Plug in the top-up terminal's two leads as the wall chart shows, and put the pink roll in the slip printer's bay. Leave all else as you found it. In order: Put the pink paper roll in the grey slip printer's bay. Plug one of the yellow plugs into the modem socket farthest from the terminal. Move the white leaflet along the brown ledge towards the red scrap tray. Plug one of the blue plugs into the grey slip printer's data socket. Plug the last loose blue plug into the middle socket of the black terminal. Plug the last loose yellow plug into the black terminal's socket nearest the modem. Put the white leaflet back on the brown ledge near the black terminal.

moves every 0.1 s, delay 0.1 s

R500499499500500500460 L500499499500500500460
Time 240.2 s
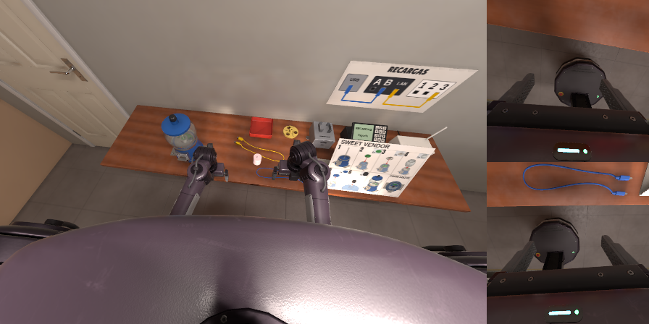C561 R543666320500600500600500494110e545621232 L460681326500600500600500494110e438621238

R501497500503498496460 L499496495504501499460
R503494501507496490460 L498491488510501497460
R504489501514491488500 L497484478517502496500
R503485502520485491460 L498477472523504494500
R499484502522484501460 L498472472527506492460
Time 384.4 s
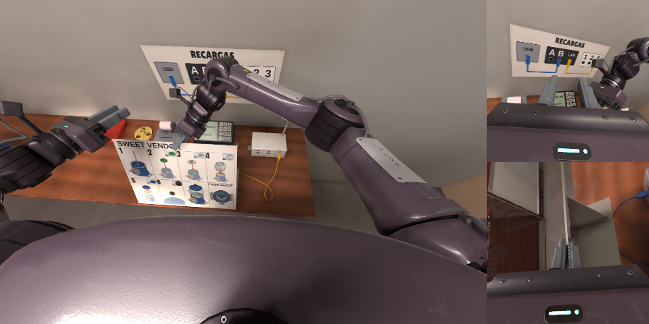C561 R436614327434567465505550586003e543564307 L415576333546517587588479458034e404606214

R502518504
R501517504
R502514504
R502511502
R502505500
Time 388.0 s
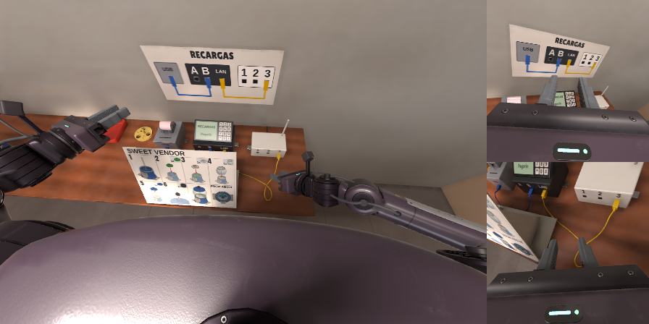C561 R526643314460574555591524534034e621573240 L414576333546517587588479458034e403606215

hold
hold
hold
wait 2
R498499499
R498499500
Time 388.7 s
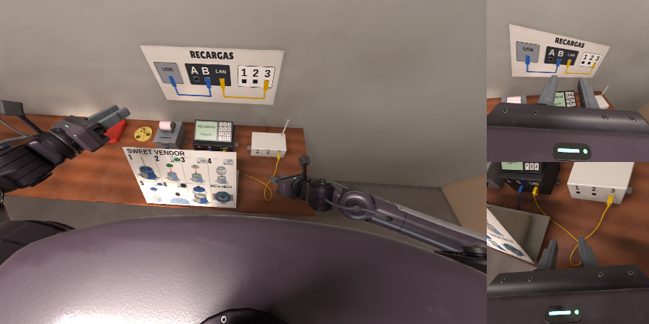C561 R527645314464575556593521532034e620576239 L414576333546517587588479458034e403606215

hold
hold
hold
hold
hold
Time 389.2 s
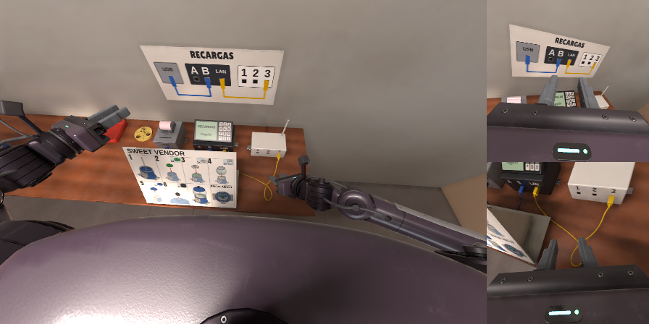C561 R526645314464575556593521532034e620576240 L414576333546517587588479458034e403606215

hold
hold
hold
hold
hold
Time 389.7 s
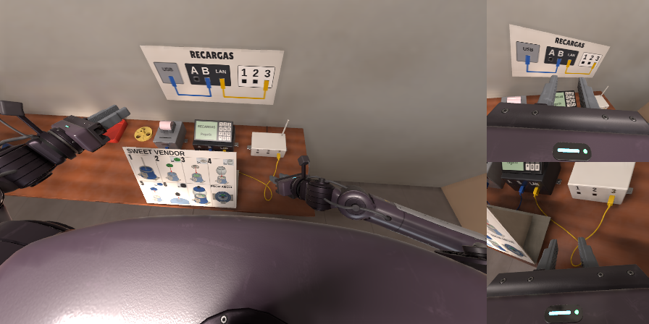C561 R526645314464575556593521532034e620576240 L414576333546517587588479458034e403606215

done
